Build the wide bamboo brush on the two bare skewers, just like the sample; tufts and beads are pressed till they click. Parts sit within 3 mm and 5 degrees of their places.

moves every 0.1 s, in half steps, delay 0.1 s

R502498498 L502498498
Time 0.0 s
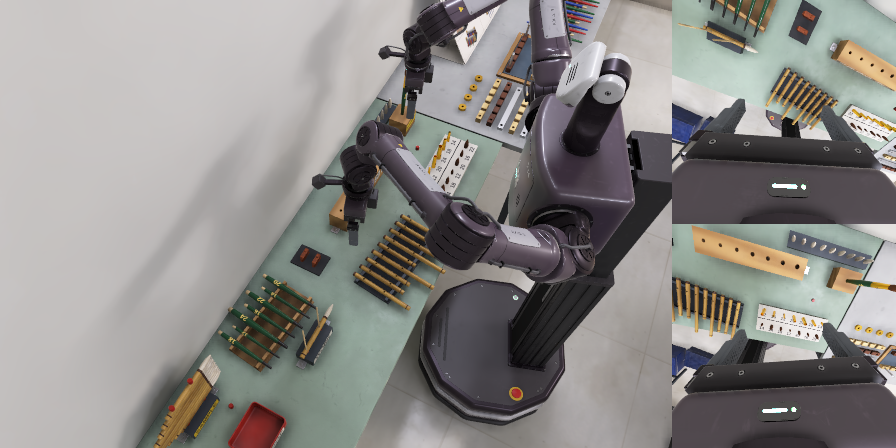C557 R539780533500600500516500599110e610695556 L500781433500600500516500599110e543699372

R502492498 L502494498
R504478497e495480497 L504480497e499484504
R504462497e495464497 L504462497e498466502
R504454497e493456497 L504452497e499458504
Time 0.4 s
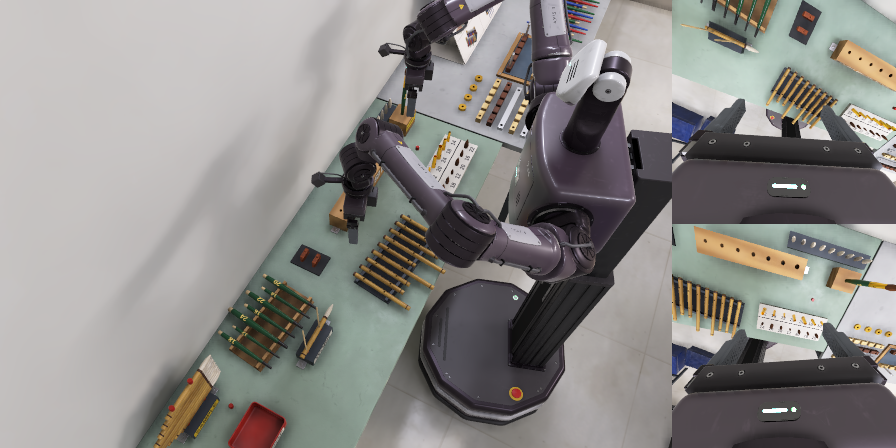C557 R539776533500600500516500599110e610691556 L500777433500600500516500599110e544695372

R504456497e493458497 L504456497e497460505
R502464498e492460500 L502466498e495464503
R500480498e490474500 L502482498e495478503
L502496498
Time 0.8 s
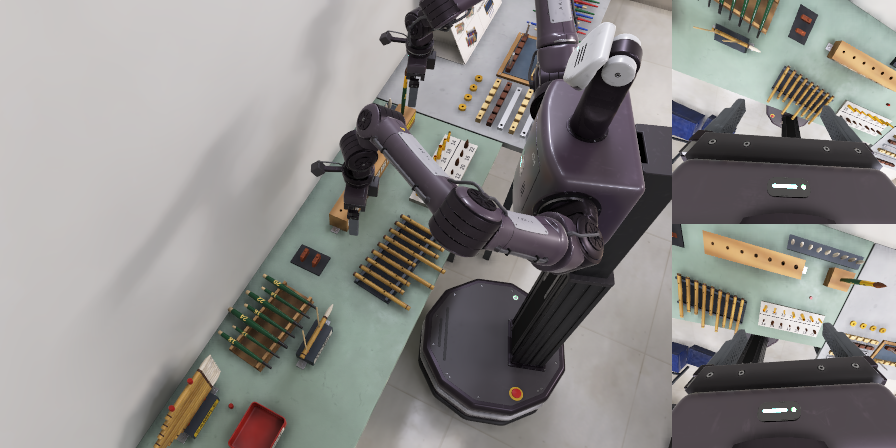C557 R539768533500600500516500599110e610684556 L500769433500600500516500599110e543688372

hold
R504498497
hold
hold
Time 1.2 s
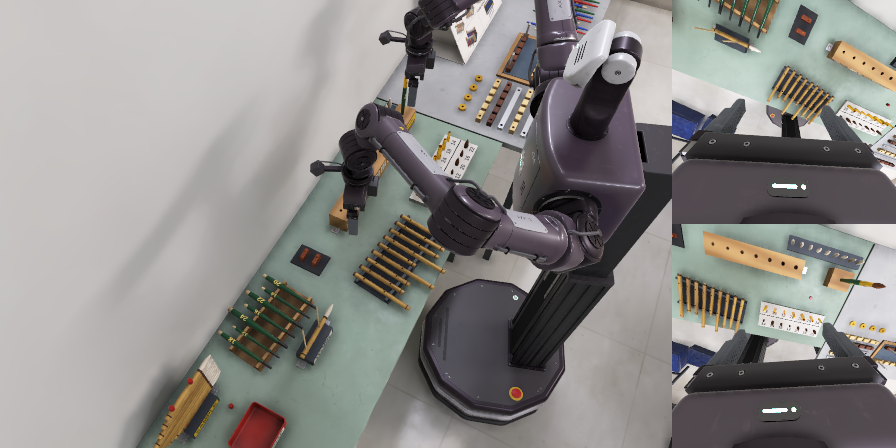C557 R539769533500600500516500599110e610684556 L500770433500600500516500599110e543687372

R502498500
R503498504500502500500
R502498510498506502500
R504498518497508505500
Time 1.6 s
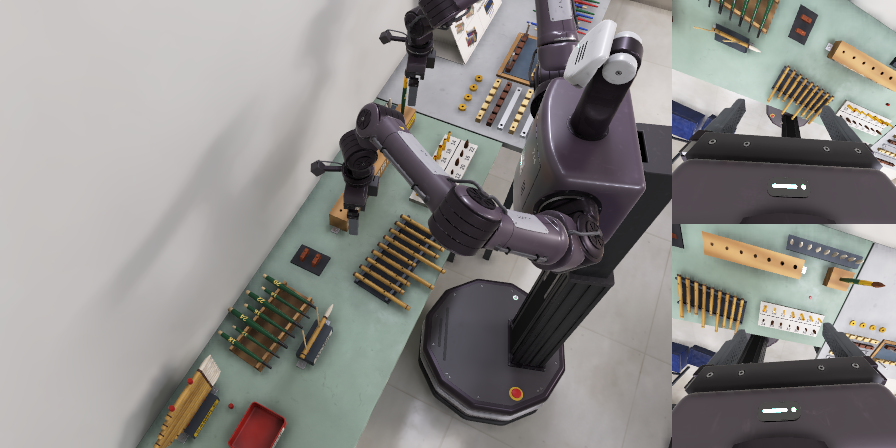C557 R539769534499600499518501598110e611684557 L500770433500600500516500599110e543687372

R505498525495510505500e516506507
R506498531495514505500e520508508
R507500535493516505500e523516514
R509504537491516506500e528522517
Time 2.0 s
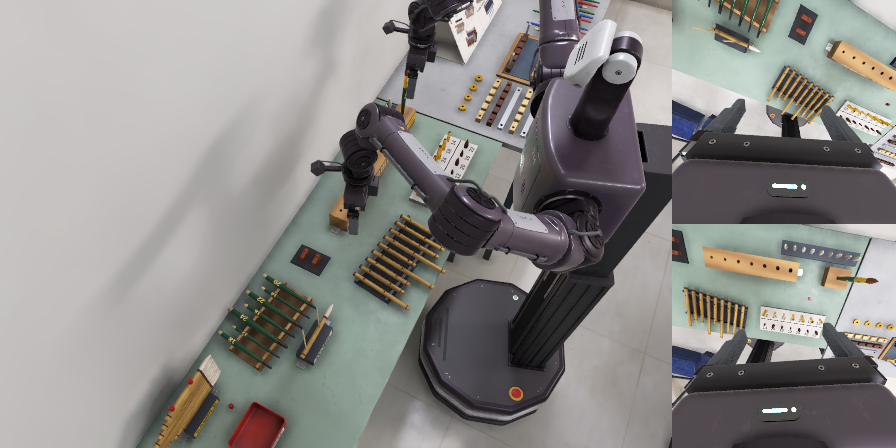C557 R540769540496600496526505596110e615686559 L500770433500600500516500599110e543687372

R510510541489518506500e531528520
R512516540487520507500e531534522
R514522538487520507500e531540522
R513528534485520507500e529546523
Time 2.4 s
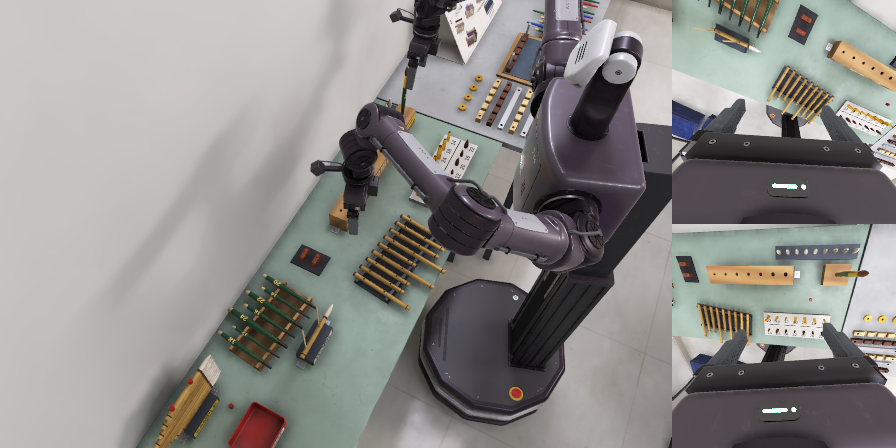C557 R542773550489598486540517590110e625696565 L500770433500600500516500599110e543687372

R512536528483520505500e527554523
R512544518480518504500
R507552507478516504500
R501558494476512503500e506572521
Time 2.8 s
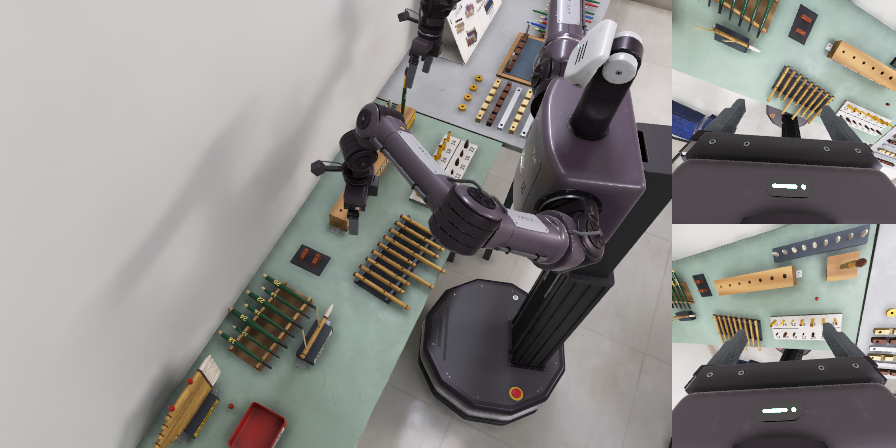C557 R544783555482594473551533579110e632709569 L500770433500600500516500599110e543687372

R495564476476508501500e494582522
R488566462476506501500e487588519
R481566445478502500500e474588515
R473562428478496500500e459588508
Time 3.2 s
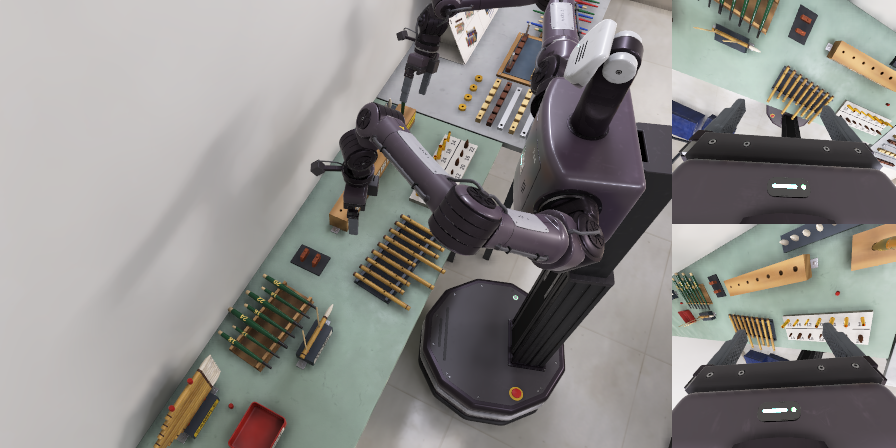C557 R541796550479588458554546570110e631722573 L500770433500600500516500599110e543687372

R465558415477492498500e447582502
R460550404481490498500e434576497
R454542391485484499500e417564492
R459538388489480498500e407552486
